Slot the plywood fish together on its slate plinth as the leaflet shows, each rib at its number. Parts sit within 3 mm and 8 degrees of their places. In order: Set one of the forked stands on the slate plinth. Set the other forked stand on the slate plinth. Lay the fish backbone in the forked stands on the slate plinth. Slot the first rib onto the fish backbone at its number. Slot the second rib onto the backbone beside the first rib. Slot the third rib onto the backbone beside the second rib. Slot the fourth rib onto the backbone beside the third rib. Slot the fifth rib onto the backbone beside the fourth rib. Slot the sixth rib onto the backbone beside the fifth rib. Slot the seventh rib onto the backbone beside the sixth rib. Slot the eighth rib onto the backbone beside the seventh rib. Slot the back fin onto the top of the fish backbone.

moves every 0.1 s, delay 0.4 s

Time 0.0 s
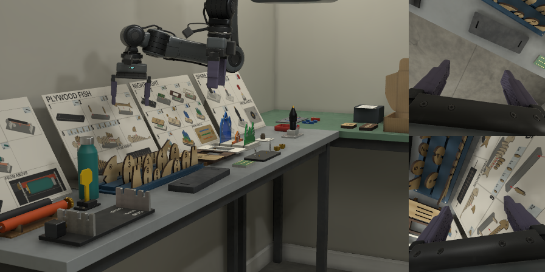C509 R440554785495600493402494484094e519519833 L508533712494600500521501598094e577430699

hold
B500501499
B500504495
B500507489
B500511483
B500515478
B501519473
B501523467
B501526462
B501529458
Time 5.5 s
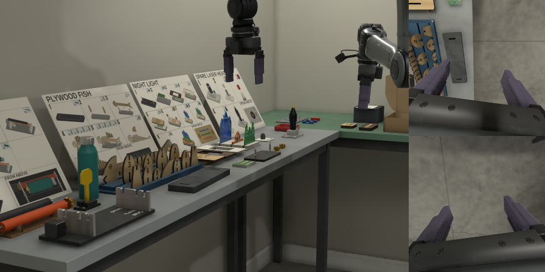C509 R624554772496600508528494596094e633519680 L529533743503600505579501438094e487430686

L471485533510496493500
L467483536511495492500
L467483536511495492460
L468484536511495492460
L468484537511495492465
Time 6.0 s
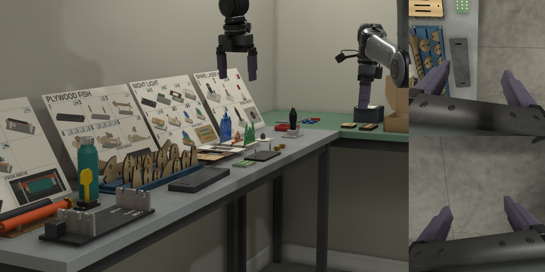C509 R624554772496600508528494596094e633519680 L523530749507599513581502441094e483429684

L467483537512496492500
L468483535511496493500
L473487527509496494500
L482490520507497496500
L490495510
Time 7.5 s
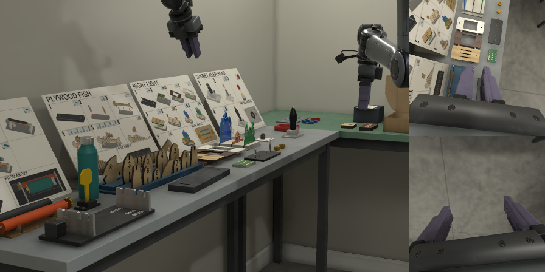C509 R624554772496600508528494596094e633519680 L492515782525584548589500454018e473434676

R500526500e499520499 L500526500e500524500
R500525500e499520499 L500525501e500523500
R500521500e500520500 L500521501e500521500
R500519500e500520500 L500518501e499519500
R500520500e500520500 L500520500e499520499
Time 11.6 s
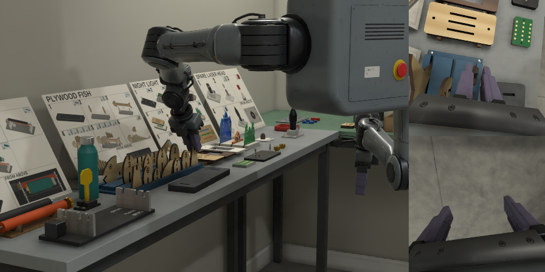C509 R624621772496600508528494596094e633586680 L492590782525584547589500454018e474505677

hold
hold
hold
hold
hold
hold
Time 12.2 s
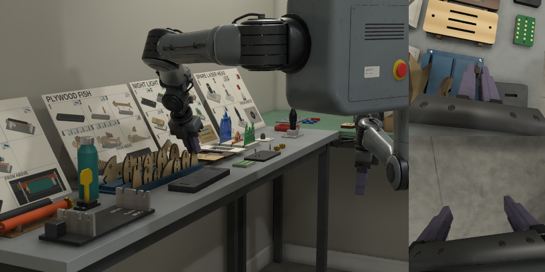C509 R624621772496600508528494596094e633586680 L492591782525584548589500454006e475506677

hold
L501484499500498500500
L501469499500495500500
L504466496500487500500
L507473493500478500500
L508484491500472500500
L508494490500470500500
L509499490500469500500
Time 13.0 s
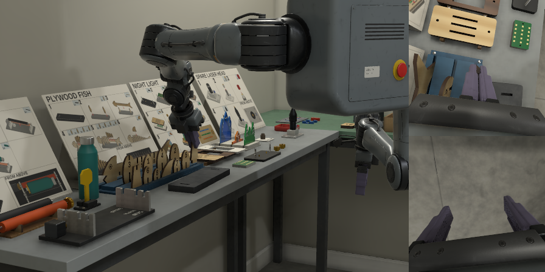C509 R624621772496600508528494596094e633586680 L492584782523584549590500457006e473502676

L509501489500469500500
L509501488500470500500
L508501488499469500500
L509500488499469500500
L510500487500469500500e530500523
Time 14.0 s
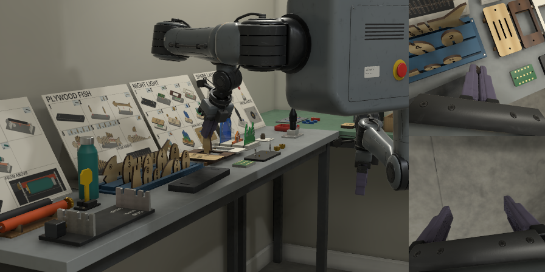C509 R624621772496600508528494596094e633586680 L501576770468584544580499560006e481501683

L502517496499492500500e519499507
L501521498500497500500e511503504
L500521499e508503503
L501514500
L500504501
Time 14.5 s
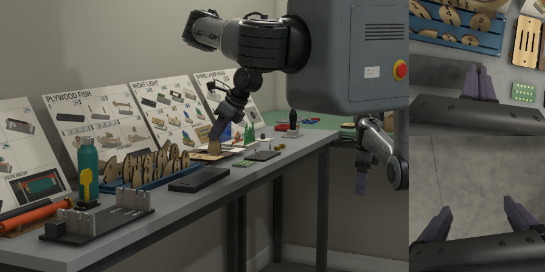C509 R624621772496600508528494596094e633586680 L506578764451584523542500591006e501494693

hold
hold
hold
L500502500
L500504500
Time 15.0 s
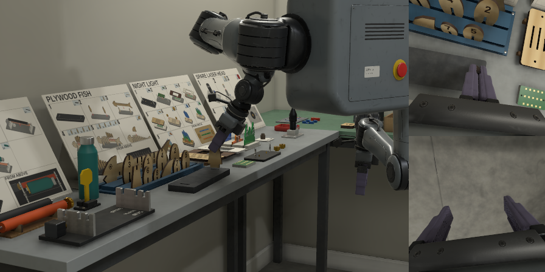C509 R624621772496600508528494596094e633586680 L506586763450584522540500592006e505495694

L500506500
L500506500
L500506500
L500506500
L500505500
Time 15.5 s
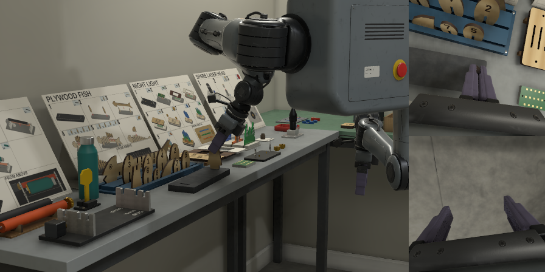C509 R624621772496600508528494596094e633586680 L506588763451584522540500592006e505496694

L500504500
hold
L500501500
hold
hold
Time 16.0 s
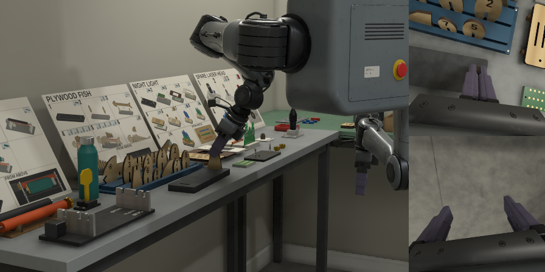C509 R624621772496600508528494596094e633586680 L506591763451584522540500592006e505498695

L500501500500500500510
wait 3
L500494500
L500479500
L497470498500502500500e492474495
L490474492500508500500e481465489
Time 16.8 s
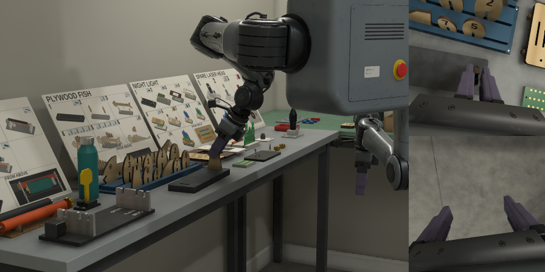C509 R624621772496600508528494596094e633586680 L506591763450584522540500592016e505499695

L480483483499516500503e462468480
L470493474498524500500e444473468
L465499468498529499500e436477457
L464501465498530499500
L465501465498530499500
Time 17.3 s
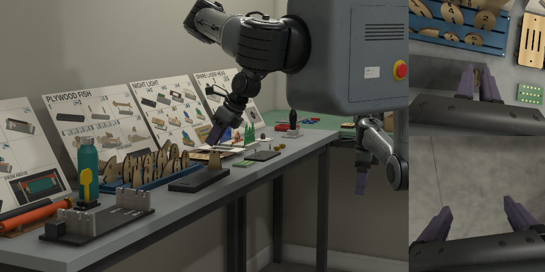C509 R624621772496600508528494596094e633586680 L503580761452584526548500588016e501488692

L466501465498531499500e440500431
L465500465498531499500e444513424
L465501464498531499500e453520421
L465501464498531499500e464524421
L465500464499531499500e476523427
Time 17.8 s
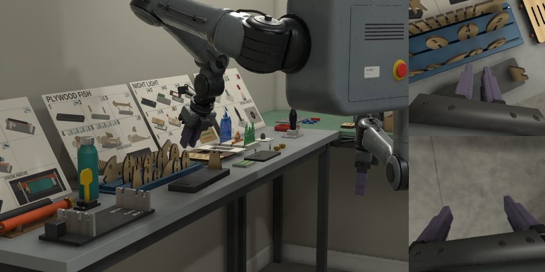C509 R624621772496600508528494596094e633586680 L485579743472586544586502550019e470477668

L465502463499531499500e486520437
L465503463498531499500
L467505465498529500500
L474508473499523500500
L483511482499515499500e499511491
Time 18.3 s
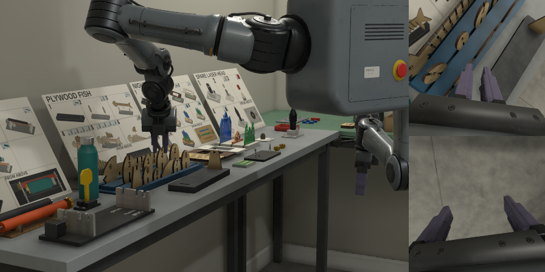C509 R624621772496600508528494596094e633586680 L466579722502587549600501494019e448487626

L492507492
L498502498
L500499501500500501500
hold
L500500500
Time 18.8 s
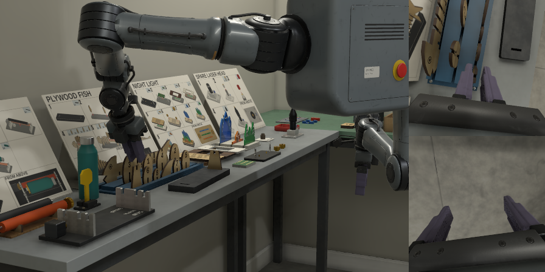C509 R624621772496600508528494596094e633586680 L453583707522588542589499455019e447492609

L500504500
L500514499
L501520499
L501518499
L500510500
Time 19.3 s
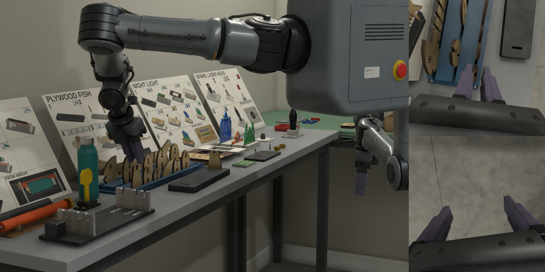C509 R624621772496600508528494596094e633586680 L453583707521588542589500454019e447493609

L500504500
L500501500
hold
L500500500500500500481
hold
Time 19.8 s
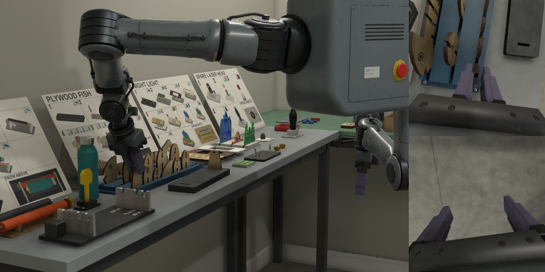C509 R624621772496600508528494596094e633586680 L453591707521588542589500454019e446496611

hold
hold
hold
hold
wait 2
L501484500500499500500
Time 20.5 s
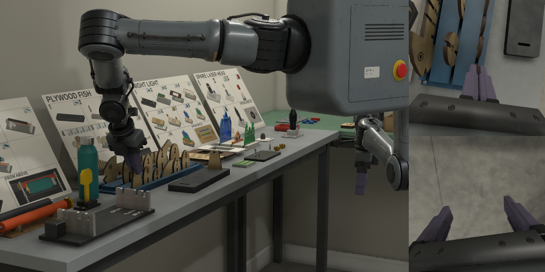C509 R624621772496600508528494596094e633586680 L453591707521588542589500454006e446496611

L503468501500495500500
L509462503500486499500
L515466504500478500500
L519478505500472500500
L520491506500470500500e500494508
L520498506500470500500e500492519
L520499505500470500500
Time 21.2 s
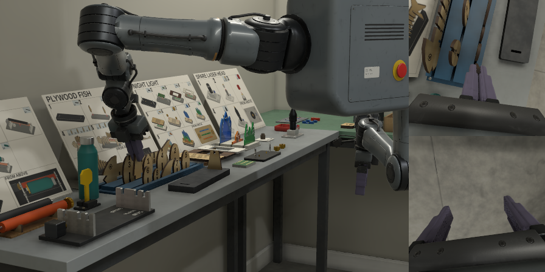C509 R624621772496600508528494596094e633586680 L455580708517588544593500464006e447493607

L520500504500469500500
L520500504500469500500
L520500504500469500500
L520500504500469500500e515485559
L521501503499469499500e522482562
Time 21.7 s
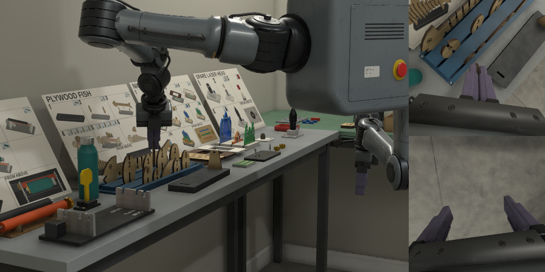C509 R624621772496600508528494596094e633586680 L466574711491588546598500518006e447489612

L521501502499469499500e532476564
L520501502500471500500e539473560
L518503502500474501500e540474551
L512514500499482500500e530488536
L505525500500491500500e515506522
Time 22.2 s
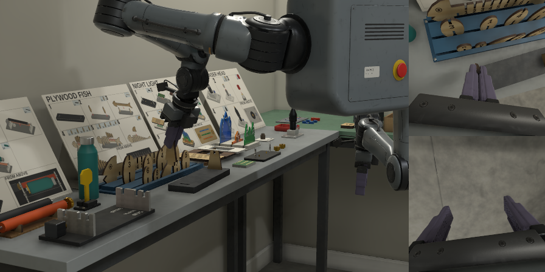C509 R624621772496600508528494596094e633586680 L477574713468588535572499569006e453483641

L501528499500497500500e504516513
L501524499e500516508
L500514500e500509504
hold
hold
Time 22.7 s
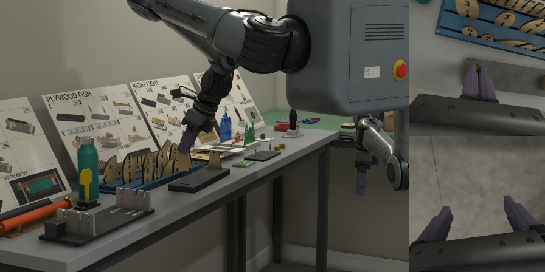C509 R624621772496600508528494596094e633586680 L484580714457588519541500591006e469475665

hold
L501501500
L501503500
L500505500
L500506500
L500506500
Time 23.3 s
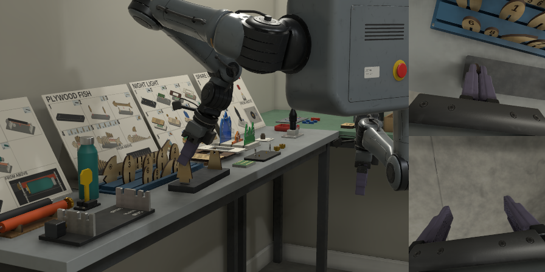C509 R624621772496600508528494596094e633586680 L484586714457588519540500591006e469479667

L500506500
L500505500
L500505500
L500504500
hold
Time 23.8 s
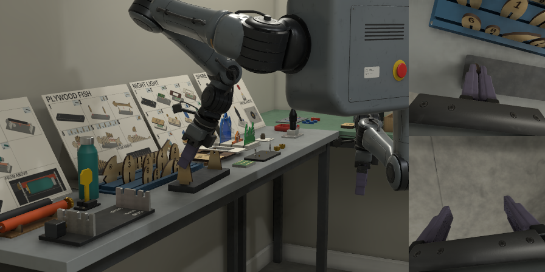C509 R624621772496600508528494596094e633586680 L484589714457588519541500591006e469481668

hold
L500500500
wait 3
L500500500500500500510
hold
hold
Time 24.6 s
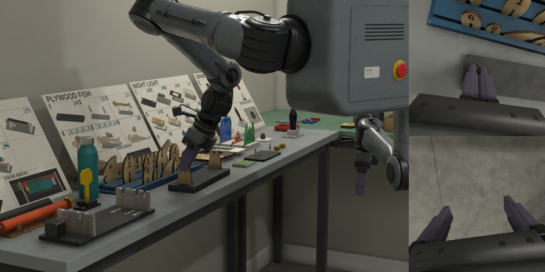C509 R624621772496600508528494596094e633586680 L484591714457588519541500591006e469482668

hold
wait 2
L500495500
L500482500
L499471502500502500500
L494473509500508500500
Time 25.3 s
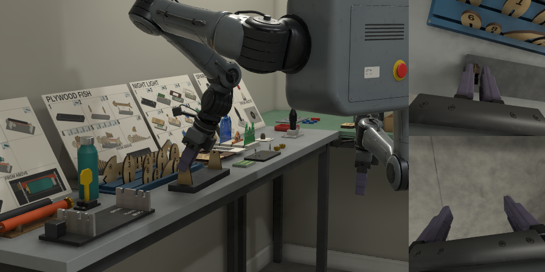C509 R624621772496600508528494596094e633586680 L484591714457588519541500591016e469482668

L488482515500515500503
L483492523501522500500
L479497528502528500500e480500470
L478500530502531500500e476511466
L478500531502531501500e476518467
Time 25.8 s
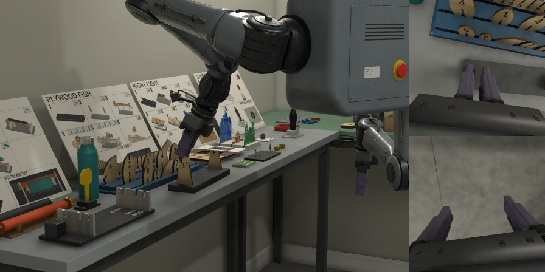C509 R624621772496600508528494596094e633586680 L483580716459588523548500588016e467476664

L478500530502531500500
L479499530502531500500e485517477
L479500528502531500500e489518484
L479500528502531500500
L479500528502531500500
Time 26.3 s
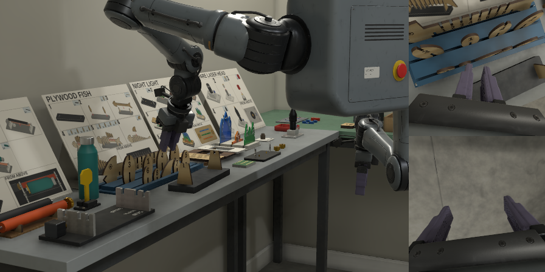C509 R624621772496600508528494596094e633586680 L471579731476587542586499551019e457479648

L480502528502531500500
L480507527502531500500e506515520
L481512525501528500500e510521528
L485517519501522500500
L490517513501516500500
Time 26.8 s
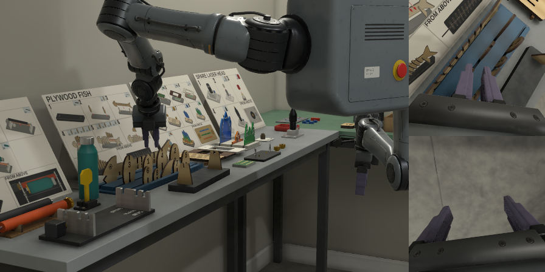C509 R624621772496600508528494596094e633586680 L459579747504586551600499495019e453486643

L495510506501508501500
L498503502
hold
hold
L501511500
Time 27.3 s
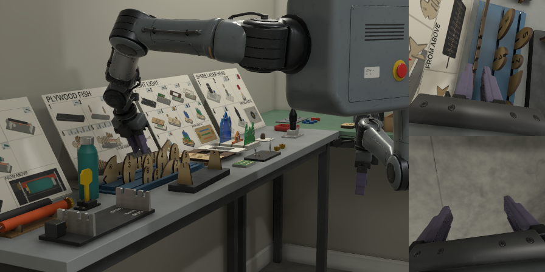C509 R624621772496600508528494596094e633586680 L451586757525585546589499454019e458495656

L501521500
L501521500
L500513500
L500506500
hold
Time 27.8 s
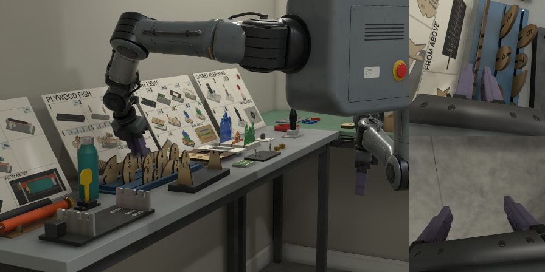C509 R624621772496600508528494596094e633586680 L451590757524585546589500454019e458497657

hold
L500500500500500500481
hold
hold
hold
hold
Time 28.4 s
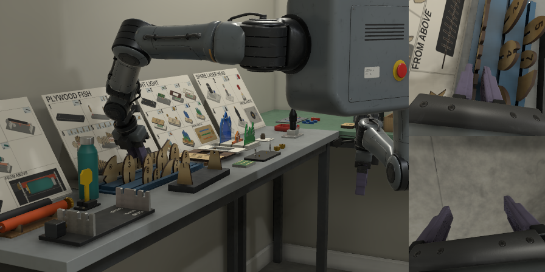C509 R624621772496600508528494596094e633586680 L451595757524585547589500454019e459501659

hold
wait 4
L500483500
L501466500
L503454499
L508452497
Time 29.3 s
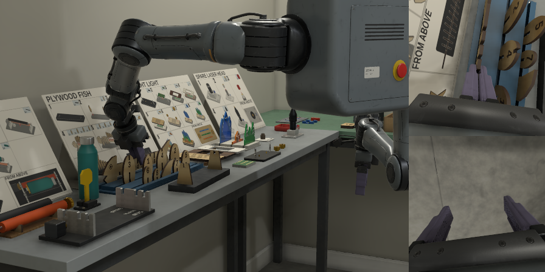C509 R624621772496600508528494596094e633586680 L451595757524585547589500454006e459501659

L523456491500499500500
L539465485
L549479481500498499500
L552492481499498499500
L553499480499498500500e498491490
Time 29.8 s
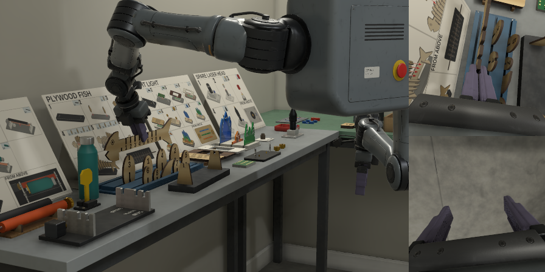C509 R624621772496600508528494596094e633586680 L454574756523585547589501455006e457490654

L553500481500498500500
L550501481
L545505483500499499500
L530517489
L514529495
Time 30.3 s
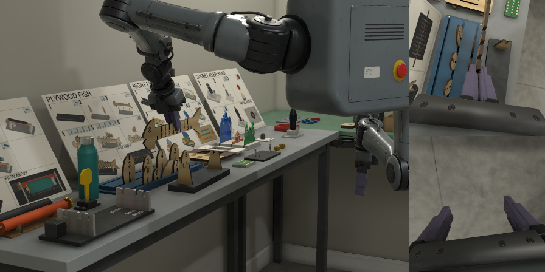C509 R624621772496600508528494596094e633586680 L482567746521585548591500458006e454481644

L504531498
L500525500e501511507
L500514500
hold
hold
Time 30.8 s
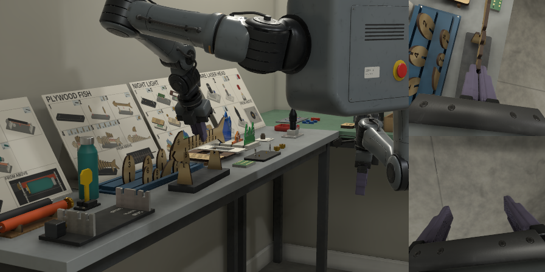C509 R624621772496600508528494596094e633586680 L498576741522585548591500460006e454484645

hold
L499501500
L499503500
L500505500
L500505500
L500505500
L500506500500499500500
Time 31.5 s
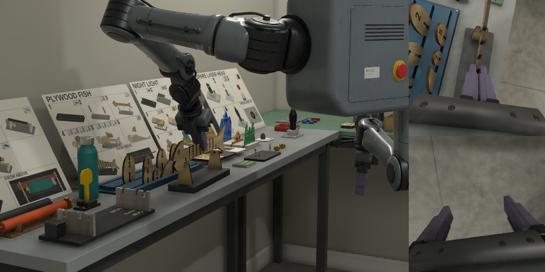C509 R624621772496600508528494596094e633586680 L498581741522585548591500460006e454487647

L500506500
L500506500
L500505500
L500505500
L499505500
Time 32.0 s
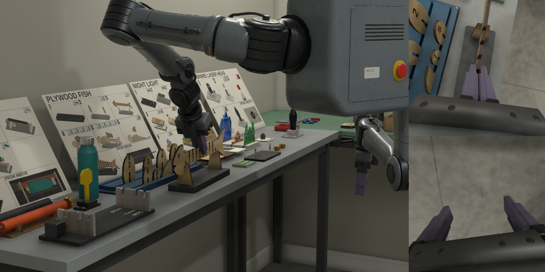C509 R624621772496600508528494596094e633586680 L498584741521585548592500460006e454489647

L500506500
L500505500
L500503500
hold
hold
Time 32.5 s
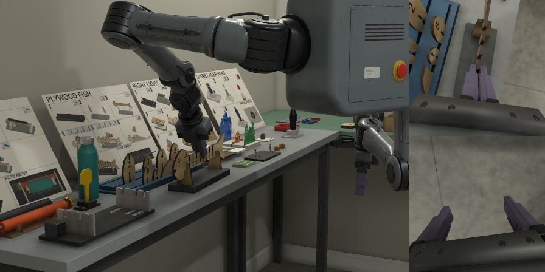C509 R624621772496600508528494596094e633586680 L498587741521585548592500460006e454491648

L500501500500500500510
hold
hold
hold
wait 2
L500496500
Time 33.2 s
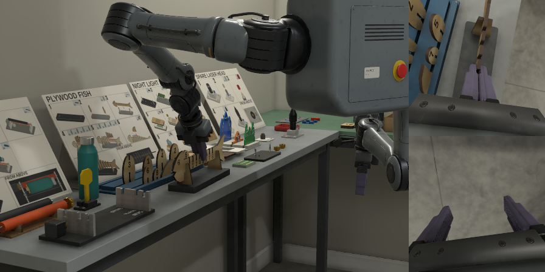C509 R624621772496600508528494596094e633586680 L498588741521585548592500460006e454491649

L499482500
L495470501
L480472502500501500500
L464481503499502500503
L452490503499502500500
